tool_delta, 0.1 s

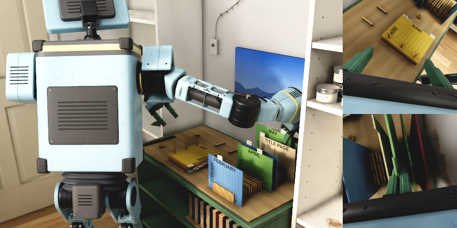R 446 651 1418, -24 91 35, 82 0 57, 3. L -34 640 1678, 63 70 -35, -48 -1 -88, 110. Base. Camera 817, -1 34 94, 100 4 0

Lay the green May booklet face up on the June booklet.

R551502460500512502497 L500500500 B500500500
